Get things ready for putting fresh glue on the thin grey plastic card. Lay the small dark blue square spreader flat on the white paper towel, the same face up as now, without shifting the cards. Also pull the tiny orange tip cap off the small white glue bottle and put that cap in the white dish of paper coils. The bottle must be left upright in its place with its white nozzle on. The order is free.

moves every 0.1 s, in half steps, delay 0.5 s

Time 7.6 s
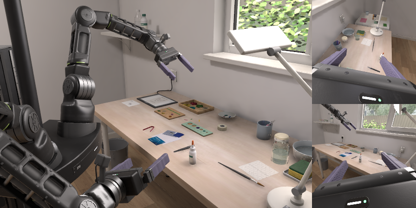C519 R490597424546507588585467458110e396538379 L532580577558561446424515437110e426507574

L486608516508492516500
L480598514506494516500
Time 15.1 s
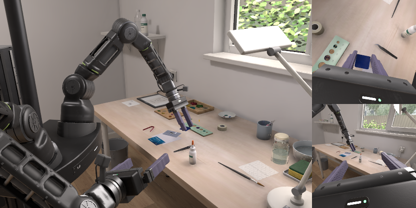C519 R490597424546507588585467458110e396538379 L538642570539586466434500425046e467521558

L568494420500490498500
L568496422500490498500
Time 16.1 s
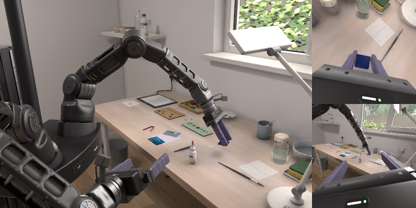C519 R490597423546507588585467458110e395538379 L576641526545586475452500412046e478535526

L538536460500494498500
L522546478500496498500
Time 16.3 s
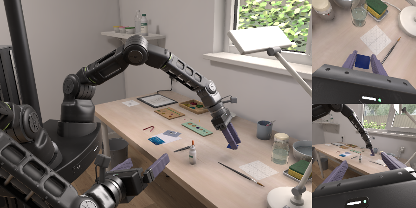C519 R490597423546507588585467458110e395538379 L584641517546586477455500410046e480542520

L510548492
L504538500
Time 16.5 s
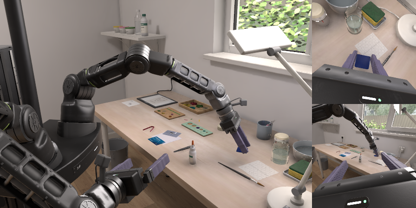C519 R490597423546507588585467458110e395538379 L592641509547586479459500409046e483551516

L500524504
L498510504
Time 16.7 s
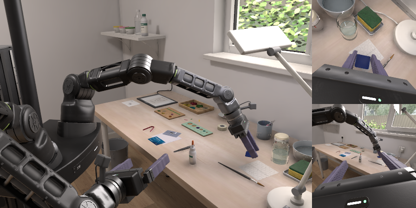C519 R490597423546507588585467458110e395538379 L597644503547586481462500407046e485559514

hold
hold
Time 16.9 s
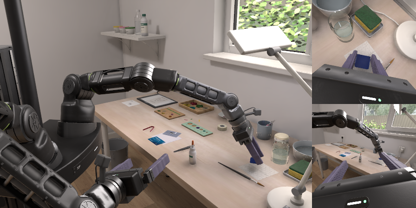C519 R490597423546507588585467458110e395538379 L599650500548586482463501407046e486564515

hold
hold
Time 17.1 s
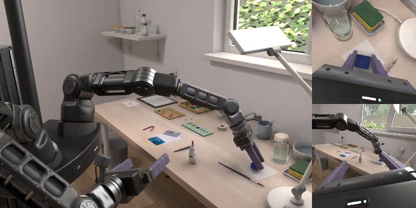C519 R490597423546507588585467458110e395538379 L599654500548586481463501407046e487566515

hold
L500498504
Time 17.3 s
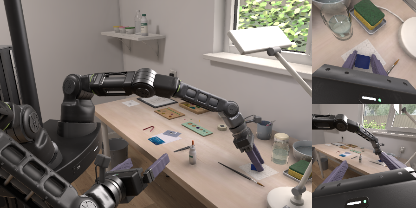C519 R490597423546507588585467458110e395538379 L599654500548585481463501407046e487566515

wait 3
R498498502500500500460 L498500502498498500513
R498498502500500500460
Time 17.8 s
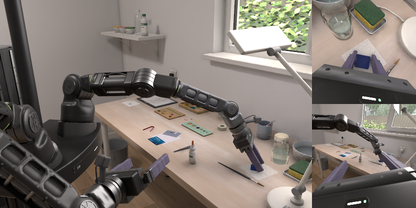C519 R490597423546507588585467458110e395538379 L599654500548586481463501407046e487567515

R498498502500500500460 L498500502500500500500
R498498502500500500460
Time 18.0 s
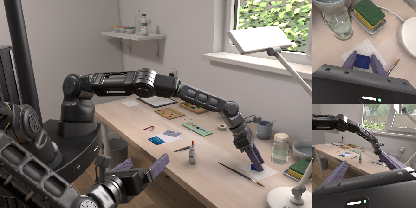C519 R490597423546507588585467458110e395538379 L599654501548586481463501407046e487567515

R498498502500500500460
R498498502500500500467
hold
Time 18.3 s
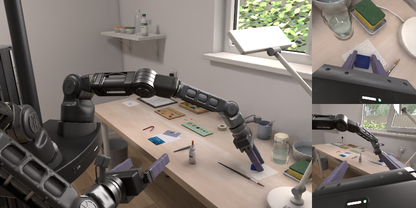C519 R490597423546507588585467458110e395538379 L599655501548585481464500407046e487567515

R500500504 L498496502
R504506516498502502500 L498482502
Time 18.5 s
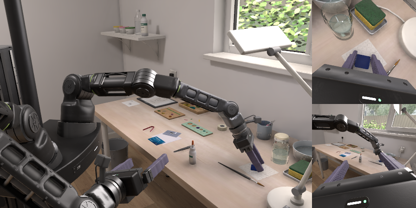C519 R490597423546507588585467458095e395538379 L599655500548586481464500407054e487567515

R510512530498502504500 L496464502
R516520548498504506500 L494442504e490468490
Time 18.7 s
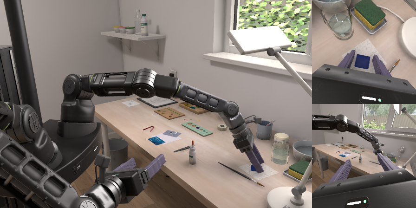C519 R490597423546507589585467458077e395538379 L599655501548586481464500407059e487567515

R522530562498506510500 L490430504500502498500
R530540580496508514500 L474428508498504496500
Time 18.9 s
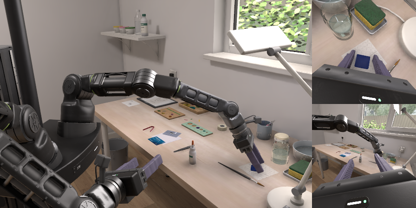C519 R490597423546507588585467458059e396538379 L599655501548586481464500407059e487567515

R534548594496508516500 L454432516496506494500
R536550600494510516500 L430448522494510492500
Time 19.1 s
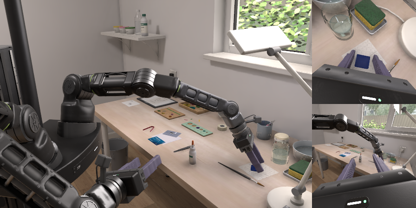C519 R491598425547508588585468458057e396538379 L599653501548586481464500407059e486564515

R536550600494510518500 L410466526492514490500
R536552602494510518500 L400476528492514490500e454394568
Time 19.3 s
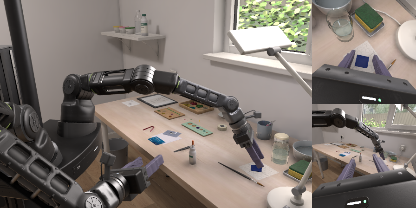C519 R493601431548509587585470457057e398538379 L599646501549585481463501407059e484559513

R538552602494512518500e552562486 L396480528492516490500e454410588
R538552602494512518500 L396480526492516488500e454424604
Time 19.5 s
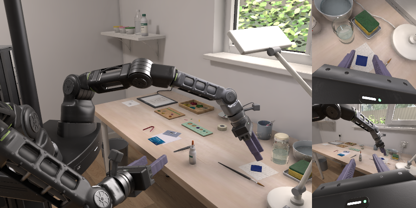C519 R497606440549513586585474455057e402540379 L595638502550584480462500408059e480548513

R536552600494510518500 L398480528492516488500e450442600
R532548592494508516500 L406480526494514490500e452456576
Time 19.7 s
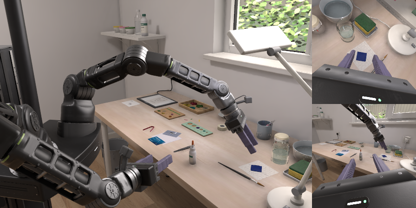C519 R501611451551517584585479452057e407543378 L587633504552581475458500409059e475534519

R530542582496508514500 L414484524494512490500e456468554
R530542580496508512500e524678512 L416484522492514490500
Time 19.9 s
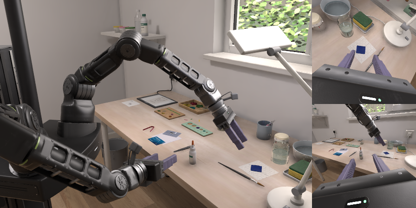C519 R505617462553522582585484450057e413550377 L576630507555578470453499412059e470524528

R534546584496510514500e530680538 L414484524492514490500
R538546580496510512500e538646558 L418484524494512492500
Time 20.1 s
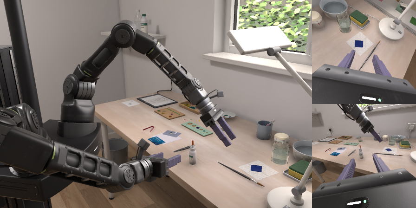C519 R510623473554527580584489447057e419560376 L565628510557575465448499415059e464517540

R534544566498508508500 L432486520494510492500
R528538548498504504500 L452494516496508494500
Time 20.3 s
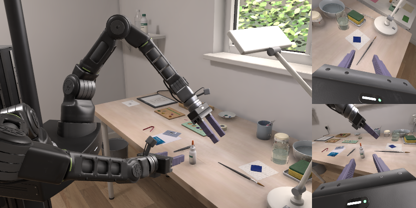C519 R513628483555531578583493445057e424574376 L555626512558571460444499417059e458513546

R522528530 L472504510
R514516516500502500500 L486510504498502500500
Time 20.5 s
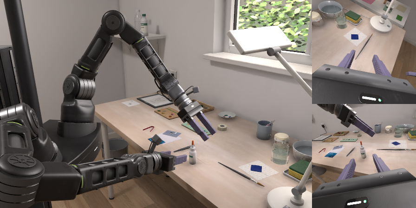C519 R516633492555535576582496443057e427593379 L546624515558568455439500420059e453510551

R506506506
hold
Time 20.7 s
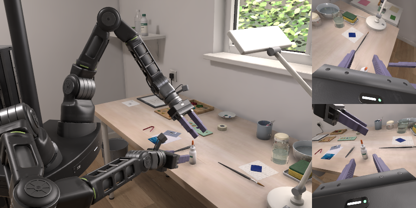C519 R520638501555538574580499441057e432604386 L537622517559565452436500423059e449508556

hold
hold
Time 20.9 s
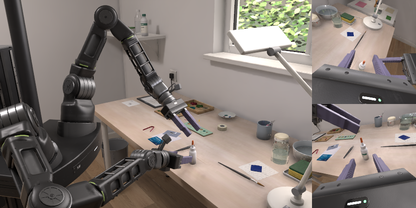C519 R523642506555539574580500440057e435607390 L533622519559563449434501424059e447508557

hold
hold
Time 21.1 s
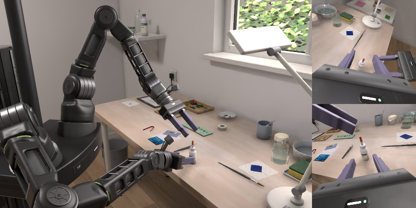C519 R525644507556539573580500440057e435609391 L532623519558563449434500425059e448508557

L498500498
R498496500
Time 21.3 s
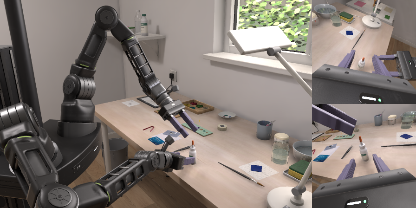C519 R525644507556539573579500439057e435609391 L532623519558563449434500425059e448508557

hold
R498498500
hold
R500502502500500500487 L500502498500500500486
R508508510 L504510492
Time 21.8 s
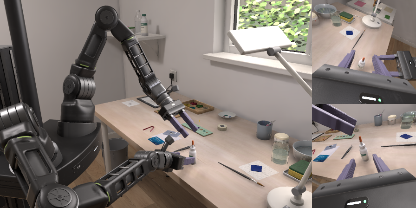C519 R525644507556539573579500439057e435609391 L532624519558563449434500425059e448508557

R516514522 L506520490
R524518530 L506528490
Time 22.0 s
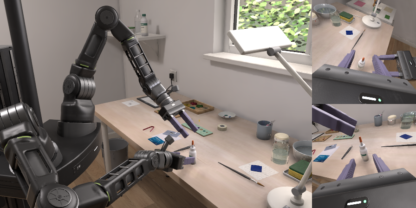C519 R525644507556539573579500439057e435609391 L532624519558563449434500425059e448508557

R528516536 L504528490500500498500
R530510540 L502524494
R526504536 L500516498
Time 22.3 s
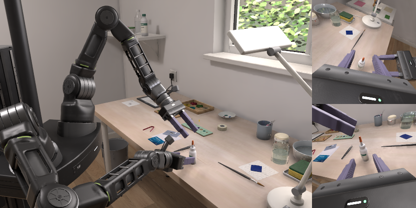C519 R525644507556539573579500439057e436610392 L532624518558563449434500425058e450509556

R520502528 L498506500
R510500518
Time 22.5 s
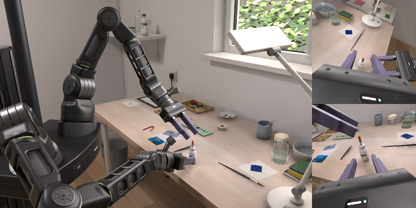C519 R527646510556539573580500439044e439611395 L533627517558563449434499425045e454510553

R504500508
hold
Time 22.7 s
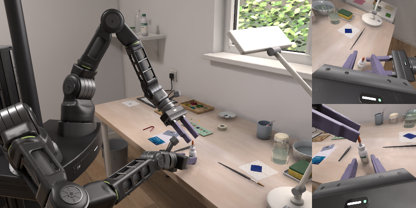C519 R531648514556539573580500439044e442612399 L534630516558563449434500425045e457512551

R498498498
hold
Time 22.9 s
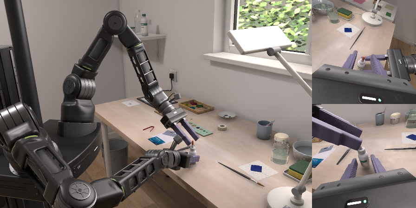C519 R534649518556539573580500439044e445612403 L534632516559563448434500425045e458512550

R498498500500500500480 L498498500500500500460
R498498500 L498498500500500500460
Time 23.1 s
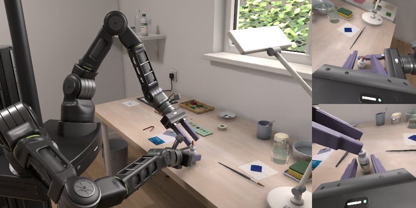C519 R535649520556539573580500439044e446612404 L534632516559563449434500425045e458512550

L498498500500500500460
hold
